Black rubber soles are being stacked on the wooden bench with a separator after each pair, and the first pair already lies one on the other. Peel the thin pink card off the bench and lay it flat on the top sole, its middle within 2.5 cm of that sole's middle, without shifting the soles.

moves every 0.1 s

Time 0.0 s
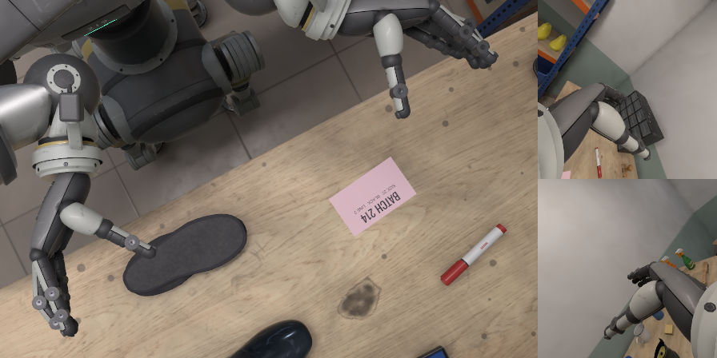C587 R464639234569500428429484431081t513490603i518589604m503590605r489590602l476588586e386621247 L543636282553506415416487447081t513510603i518411604m503411605r489410602l476412586e532618374

hold
R499496502 L499496502e496495503
R498486505499500499500e496492505 L498487505499500499500e489485508
R496476506498500499500e494489505 L496477507498500499500e483473511
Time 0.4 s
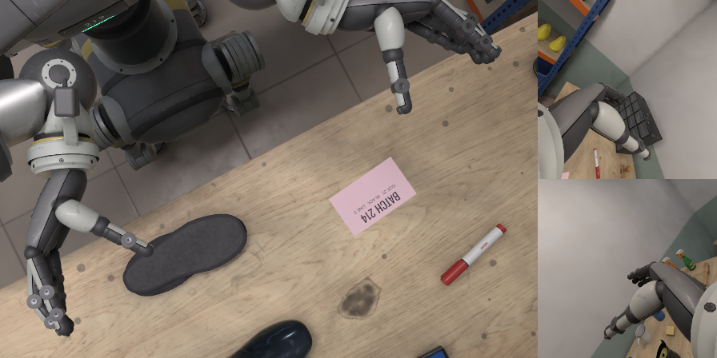C587 R464634235569499428429484432081t513490603i518589604m503590605r489590602l476588586e385619248 L543632283553505415416487447081t513510603i518411604m503411605r489410602l476412586e530616376

R497472505e493491503 L496472505e481467509
R499473501e494494499 L499473501e483468506
R502479497e496496498 L502478496e487471502
R503484495e497497498 L503483495e490472499
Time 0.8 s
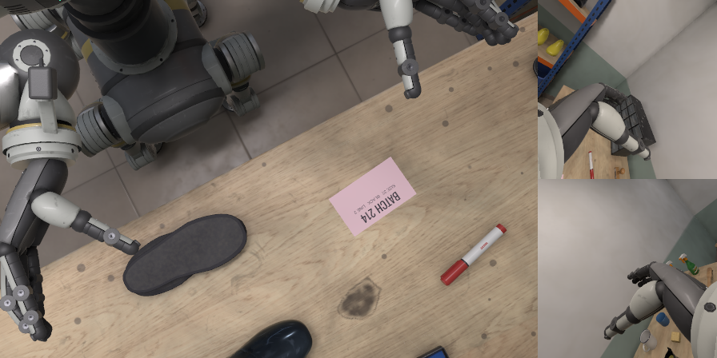C587 R464623235569499428429484432081t513490603i518589604m503590605r489590602l476588586e383616249 L542620283553504415416487447081t513510603i518411604m503411605r489410602l476412586e523602379

R502488495501500500500e498498497 L502488496501500501500e491472496
R502495495501500501500e500503495 L502495496502500501500e494477494
R502501496501500501500e501506494 L502501495
Re500506495 L503503496
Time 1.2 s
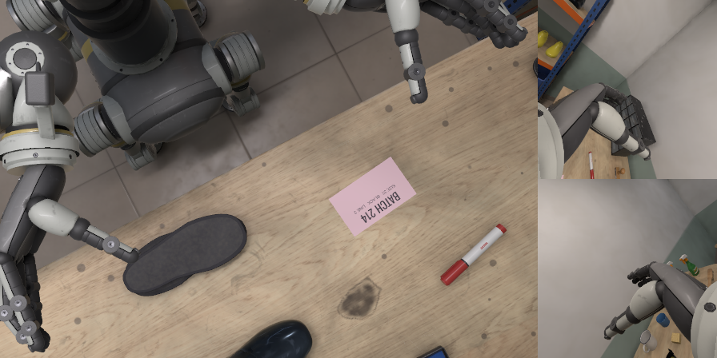C587 R464622234569501428429484432081t513490603i518589604m503590605r489590602l476588586e383617247 L543619281553507415416487447081t513510603i518411604m503411605r489410602l476412586e520593377

hold
hold
hold
Lt506497501i500497499m500499500
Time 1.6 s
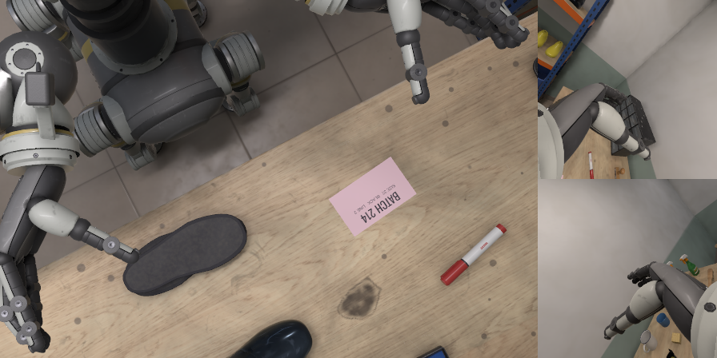C587 R464621234569500428429484432081t513490603i518589604m503590605r489590602l476588586e383617247 L543618282553506415416487447081t513510603i518411604m503410605r489410602l476412586e520594377

R501501499 Lt531478501i501492497m500492499r500497499
Lt548452489i503480488m500478494r499490496l498496498
Lt541431472i504474481m500472489r497477488l495492494
Lt508427461i504477481m500476486r496474483l492487489
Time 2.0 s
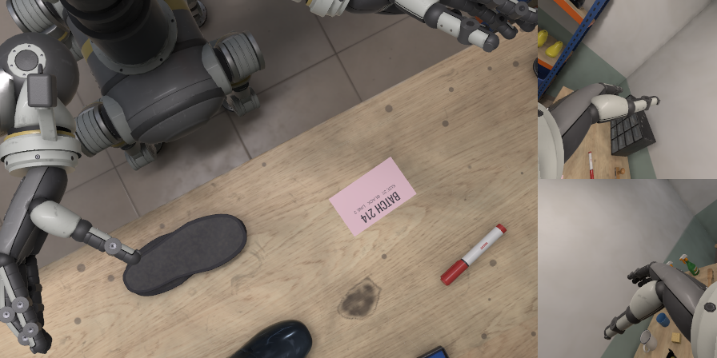C587 R464621234569500428429484432081t513490603i518589604m503590605r489590602l476588586e383617247 L543618282553506415416487447053t567453586i521390592m503385597r487392594l473408583e520594377

Lt488449470i502487487m500483487l492488488
Lt483474484i501496496m500492493r499493494l495495494
Lt490491496i499500500m500499499l498498498
Lt495504504i494519514m500519512r500510508l499501501
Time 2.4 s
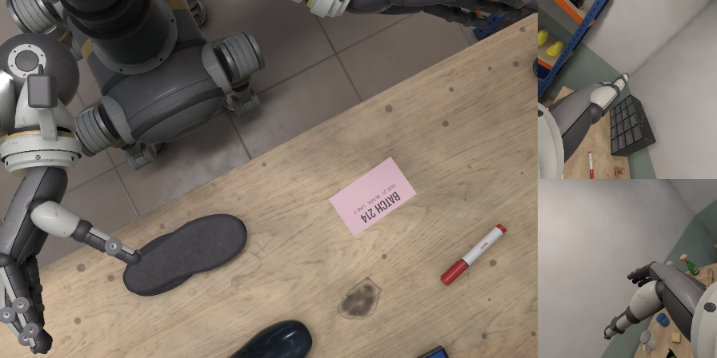C587 R464622234569500428429484432081t513490603i518589604m503590605r489590602l476588586e383617247 L543619282553506415416487447023t550415565i521385588m503375590r486381585l467400576e520594377

Lt493517510i492548522m500563513r502543517l502519510
Lt485529509i494565515m501583483r505576498l509553506
Lt473535500i498550504m502561463r505570465l513563480
Lt473536497m501526467r503539455l509542464
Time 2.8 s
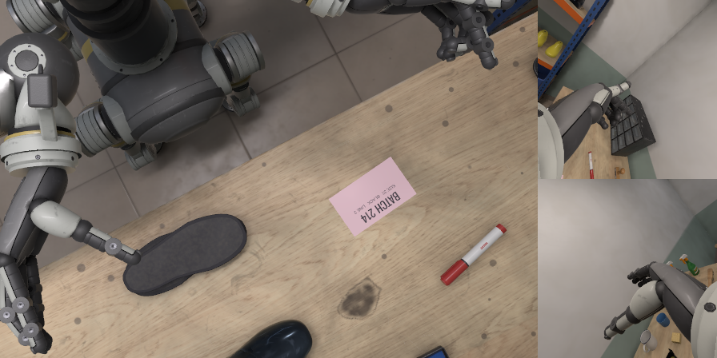C587 R464622234569500428429484432081t513490603i518589604m503590605r489590602l476588586e383617247 L543619282553506415416487447000t543425574i513446608m504461573r491464573l477463572e520594377

Lt475538495i500511498m501505487l506513470
Lt479536493m500501496
Lt481535492i499507498m500501498l501500496
L500501500500500501500m500501498
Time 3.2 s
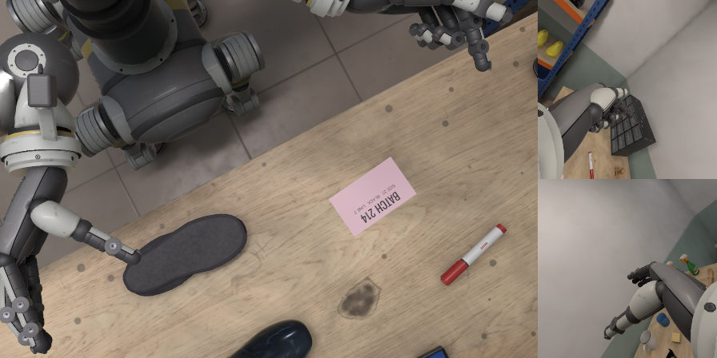C587 R464622234569500428429484432081t513490603i518589604m503590605r489590602l476588586e383617247 L543619282553507415416487447000t530425577i513452606m505463566r492467556l481467551e520594377

L502505500500501503500t490537487m500500498
L505512500499501508500t492526496i498503499m500500498e505504504
L509521500498502515500t496508498e508507506
L510529500497503521500t498505499m500500498e513511509
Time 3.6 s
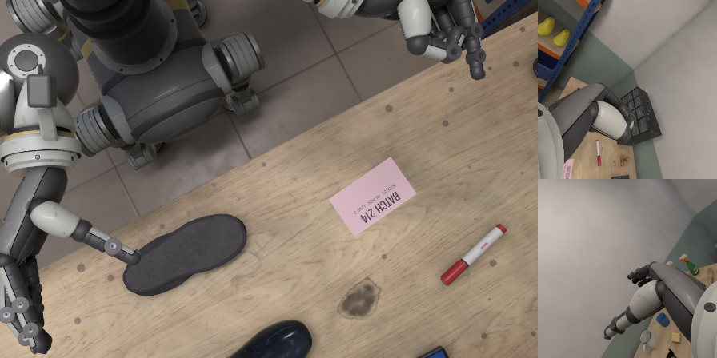C587 R464621234569500428429484432081t513490603i518589604m503590605r489590602l476588586e383617247 L546625281549513414418472449000t522461568i514456606m505464564r492467556l481468550e522596378

R500500500 L509537501496503526500t498503499i499503499e518516510
L506544500495504532500t498502500i499503499e521520512
L501548498492504538500t498501500i499503499e524525513
L494549496489503543500t498500500i500503499e526530514
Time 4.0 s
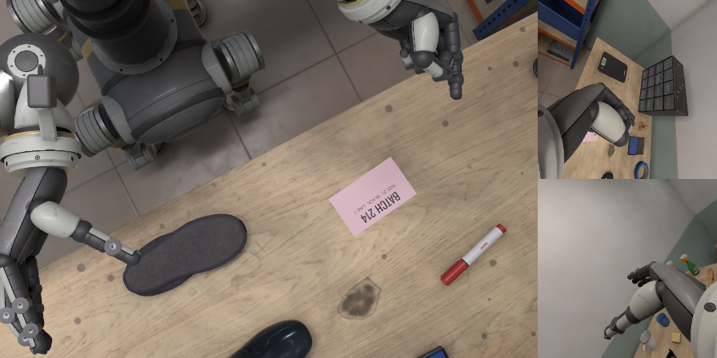C587 R464622233569500428429484432081t513490603i518589604m503590605r489590602l476588586e383617247 L547645281535525410441431458000t520463567i514459605m505463562r492467556l481468550e531604383

L486548495487503547500e526534514
L480543492484502551500t499500500e526539515
L475535489481500555500i500501500e526543514
L474525487479497559500t499500500i500501500e526549513
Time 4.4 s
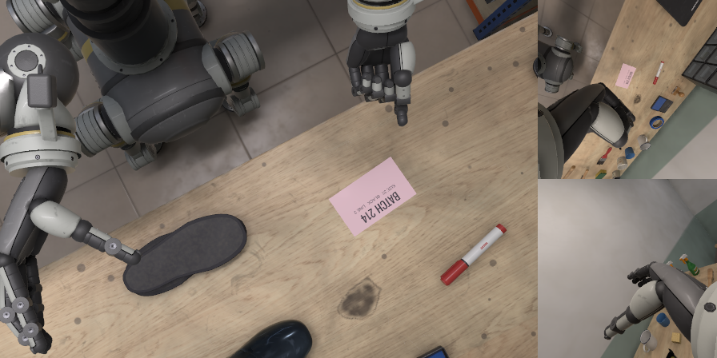C587 R464622234569500428429484432081t513490603i518589604m503590605r489590602l476588586e383617247 L537662277516519403509402482000t518463567i514460605m505463562r492467556l481468550e542620389

L476513485477494561500i500499500e523551511
L482504484477491563500e521556508
L491498483478488564500i500499500e518558504
L503496484479485564500e515562504
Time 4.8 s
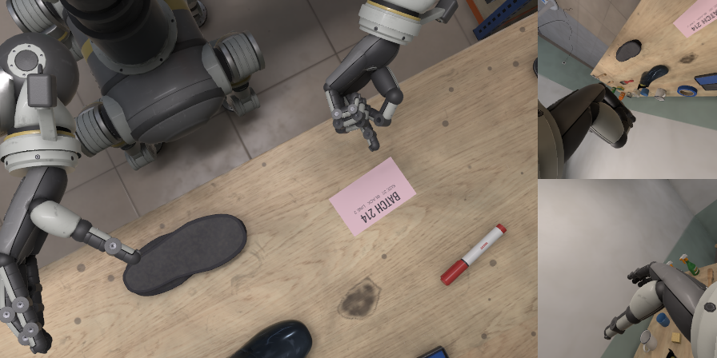C587 R464622234569500428429484432081t513490603i518589604m503590605r489590602l476588586e383617247 L531663270522502402585450518000t518463567i515462604m505463562r492467556l481468550e551642393

L514498486482482563500i500499500
L523505488485480562500i500499500
L529516489488479560500i500499500
L531527489492479558500i500499500e499557491
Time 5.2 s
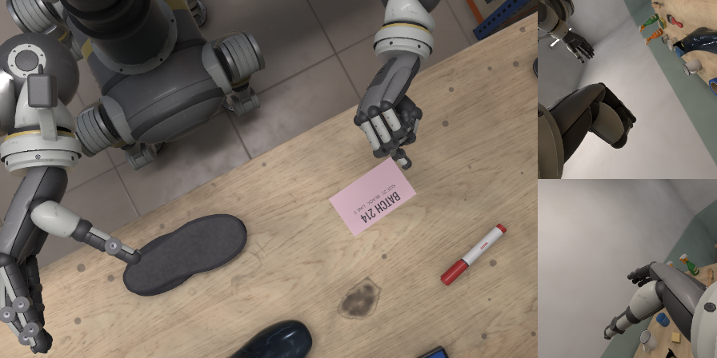C587 R464622233569500428429484432081t513490603i518589604m503590605r489590602l476588586e383617247 L542667265545514412579538547000t518463568i515463604m505463562r492467556l481468550e554667392

L528536492496480554500e496553491
L521545495500481550500i500499500e493549489
L514551495503482545500
L507553495505484540500i500499500
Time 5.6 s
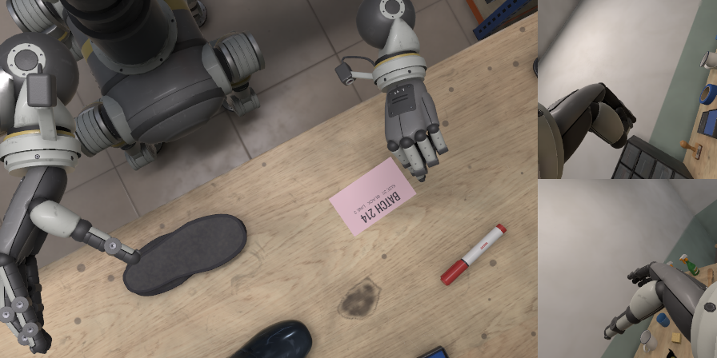C587 R464622233569500428429484432081t513490603i518589604m503590605r489590602l476588586e383617247 L551688262545549426520576562000t518464568i515463603m505463562r492467556l481468550e552689387

L500551498506487535500
L494546499507489530500
L491539499507491524500
L491531499506494519500
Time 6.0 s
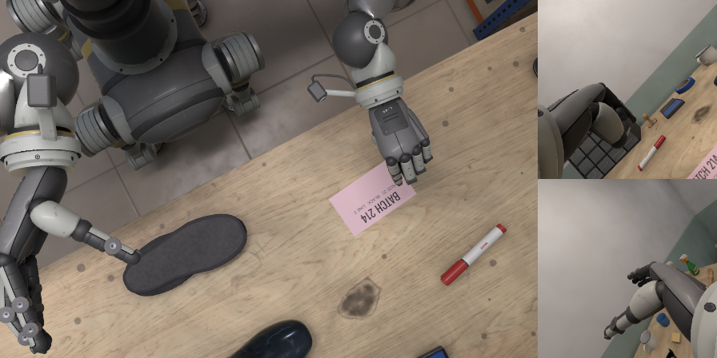C587 R464622234569500428429484432081t513490603i518589604m503590605r489590602l476588586e383617247 L547708262530572437479569569000t517464568i515463603m505463562r492467556l481468550e548701383

L493522500505496513500i500499500
L495512501503498507500
L498504501501499503500
hold
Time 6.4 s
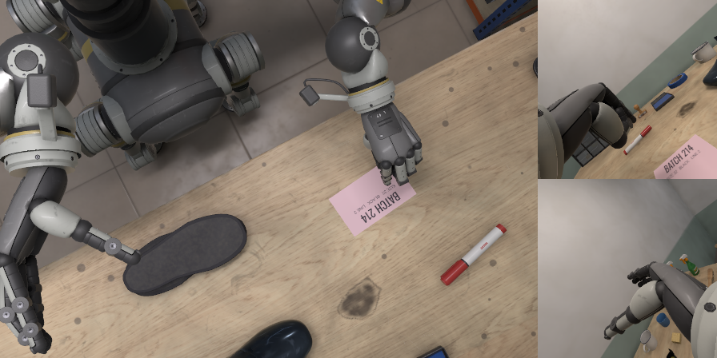C587 R464622234569500428429484432081t513490603i518589604m503590605r489590602l476588586e383617247 L545713263525577441470564571000t517464568i515463603m505463562r492467556l481468550e547704382

hold
L502509496
L503519493
L503529492
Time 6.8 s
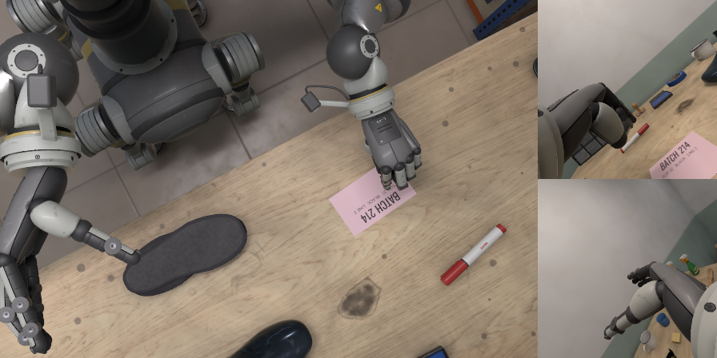C587 R464622234569500428429484432081t513490603i518589604m503590605r489590602l476588586e383617247 L546718261525577441470564571000t517464568i515463603m505463562r492467556l481468550e545707381

L503535492
L503537493500500499500
L502535495
L501530497
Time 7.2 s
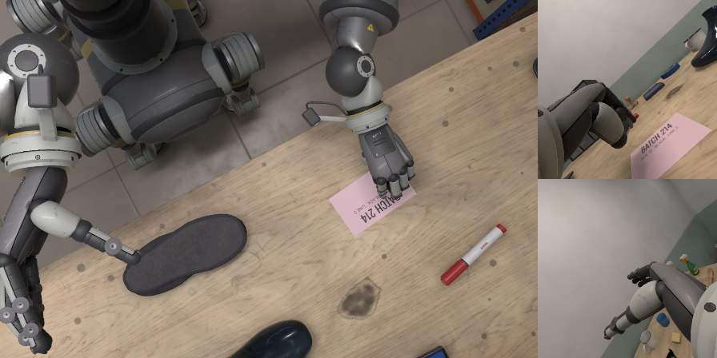C587 R464622234569500428429484432081t513490603i518589604m503590605r489590602l476588586e383617247 L547731258525576441471564571000t517464568i515463603m505463562r492467556l481468550e539716379

L501522499
L501511500
L500504500
hold
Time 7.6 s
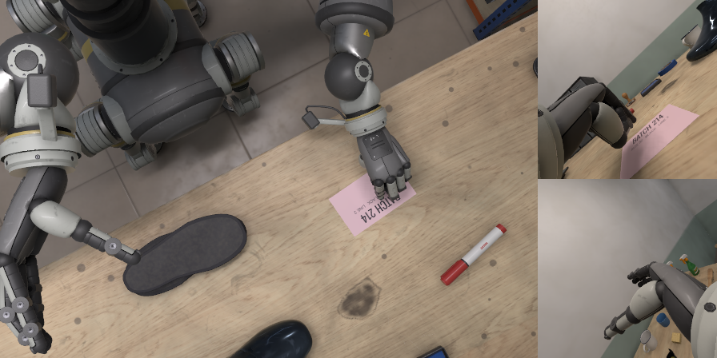C587 R464622234569500428429484432081t513490603i518589604m503590605r489590602l476588586e383617247 L548737258525576441471565571000t517464568i515463603m505463562r492467556l481468550e535720379

hold
hold
L501501498
L502503497
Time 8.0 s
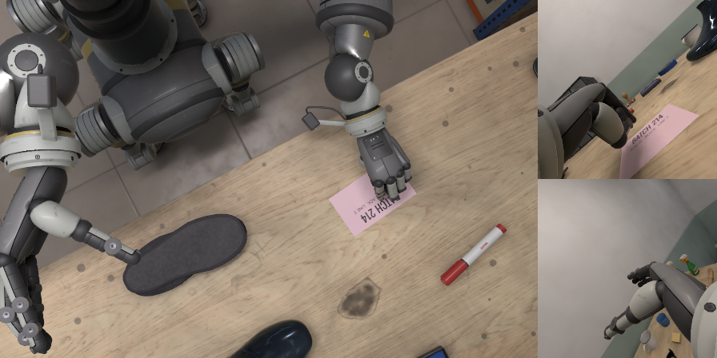C587 R464622234569500428429484432081t513490603i518589604m503590605r489590602l476588586e383617247 L548738257525576441471565571000t517464568i515463603m505463562r492467556l481468550e535720379

L502505497
L501505498
L500505499
L500505500
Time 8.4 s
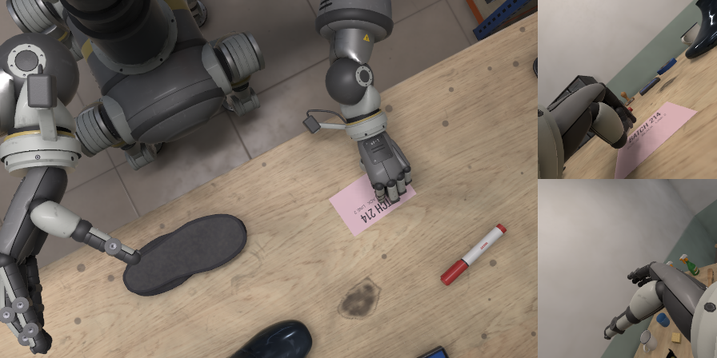C587 R464622234569500428429484432081t513490603i518589604m503590605r489590602l476588586e383617247 L548740257525576441471565571000t517464568i515463603m505463562r492467556l481468550e534721378

L500506501
L500506500
L500505500
L500505500
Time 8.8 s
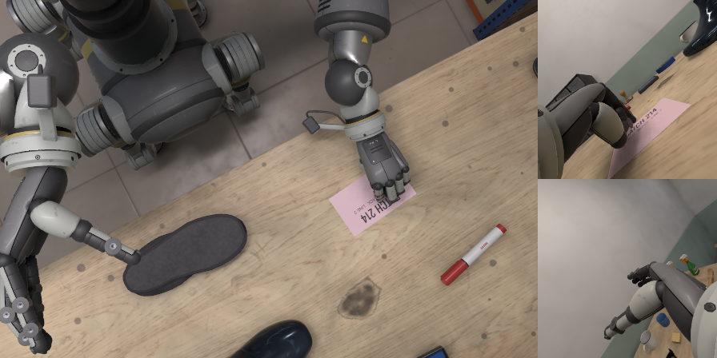C587 R464622233569500428429484432081t513490603i518589604m503590605r489590602l476588586e383617247 L548742257525576441471565571000t517464568i515463603m505463562r492467556l481468550e533722378

L500505500
L500505500e501500500
L500505500e501499500
L501506500e499501500
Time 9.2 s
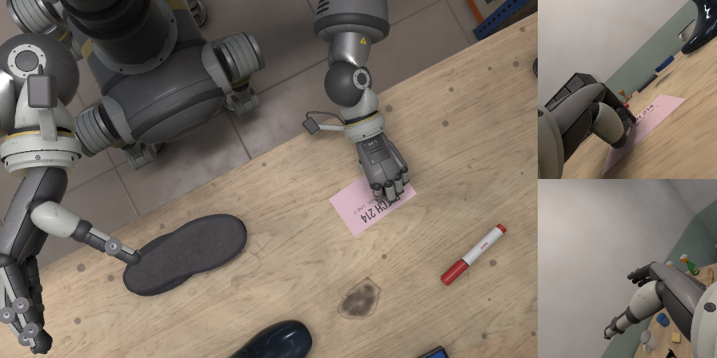C587 R464621233569500428429484432081t513490603i518589604m503590605r489590602l476588586e383617247 L548744257525576441471565570000t517464568i515463603m505463562r492467556l481468550e533723378

L500506500e497503500
L500506500e496503500
L500506500e496503500
L500507501
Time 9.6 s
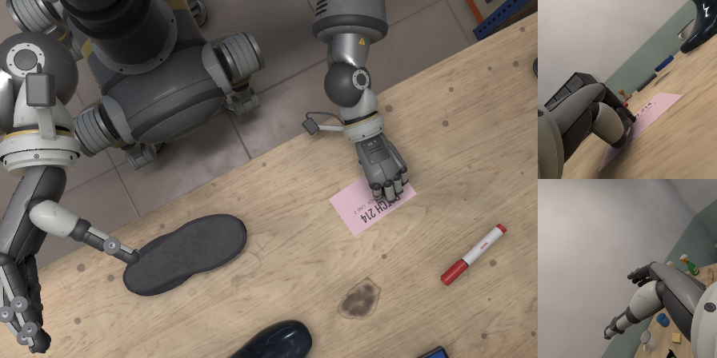C587 R464621234569500428429484432081t513490603i518589604m503590605r489590602l476588586e383617247 L548746257526576440471565570000t517464568i515462604m505463562r492467556l481468550e532724378

L500500500500500500500i499499501
R501500499 Li499498501
Li499497501
Li499496501
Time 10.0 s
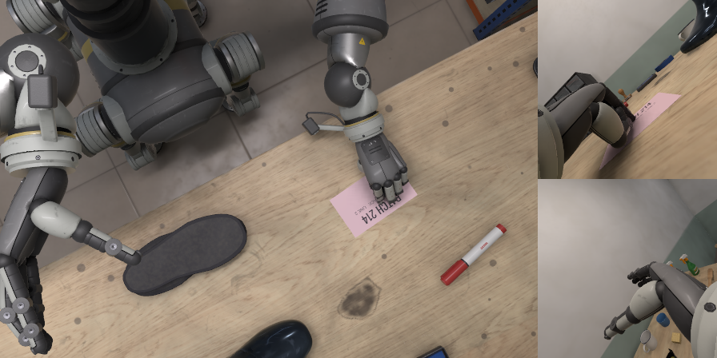C587 R464622234569500428429484432081t513490603i518589604m503590605r489590602l476588586e383617247 L548745257526576440471565570000t518463567i514459605m505463562r492467556l481468550e532724378

hold
hold
R500500500 L497501505501500500500i499497501
L494501511i499497501
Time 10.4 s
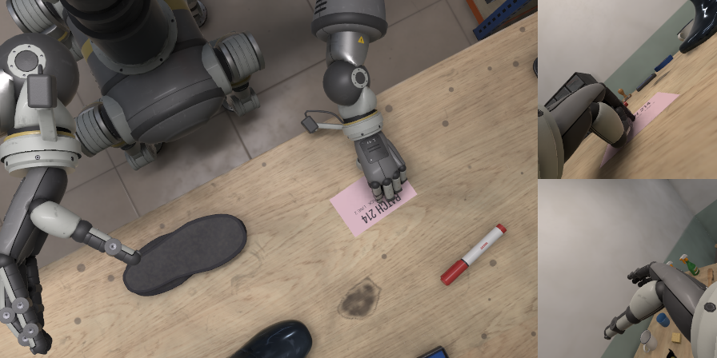C587 R464621233569500428429484432081t513490603i518589604m503590605r489590602l476588586e383617247 L547746258525576441471564571000t518463567i514458605m505463562r492467556l481468550e532724379

L493501515
L492501516i500501500
L491500517
L490500519
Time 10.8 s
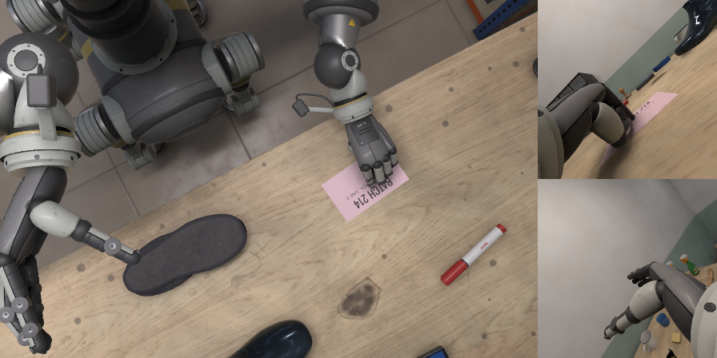C587 R464621234569500428429484432081t513490603i518589604m503590605r489590602l476588586e383617247 L544746265526577441471564571000t518463567i514457606m505463562r492467556l481468550e529723386

L489500521i500502499
L489501522
L489501522e492495521
L489500521i499499500
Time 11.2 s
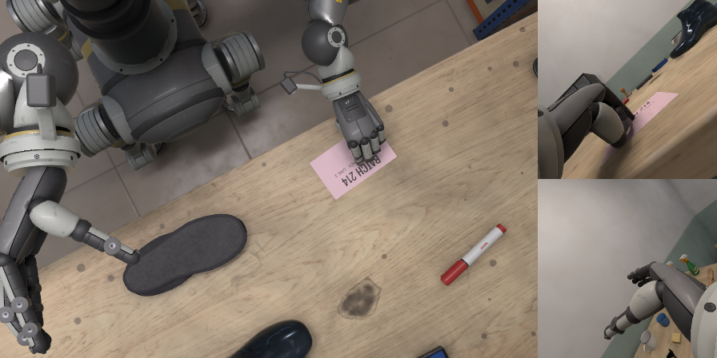C587 R464621234569500428429484432081t513490603i518589604m503590605r489590602l476588586e383617247 L539746275525577441471564571000t518463567i514457605m505463562r492467556l481468550e526722395

L489500521i500504499
L490501520
L490501518
L491501517i500504499
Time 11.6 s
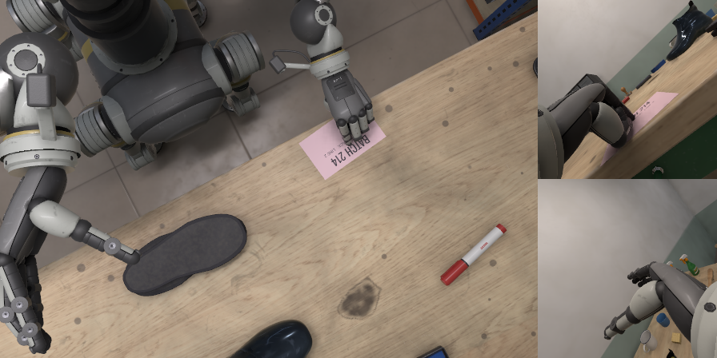C587 R464621234569500428429484432081t513490603i518589604m503590605r489590602l476588586e383617247 L534746283526576441471564571000t518463567i514458605m505463562r492467556l481468550e521720403

L493500515
L494501512i500504499
L496501506i500503499
L499501502
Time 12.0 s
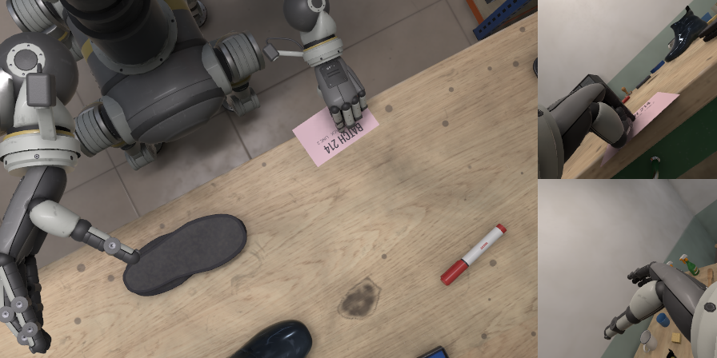C587 R464621234569500428429484432081t513490603i518589604m503590605r489590602l476588586e383617247 L532746287525576441471564571000t518463567i514460605m505463562r492467556l481468550e517719408

hold
hold
L500496500497500499500
L499492502495500498500
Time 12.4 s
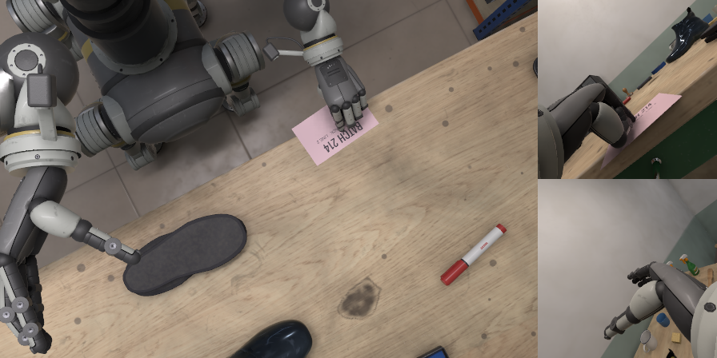C587 R464622234569500428429484432081t513490603i518589604m503590605r489590602l476588586e383617247 L532745287526575439471567569000t518463567i515462604m505463562r492467556l481468550e516720408

L493489511491500497500i500501500
L489488521488500495500i500499500
L486491527487500495500
L486496527488500495500
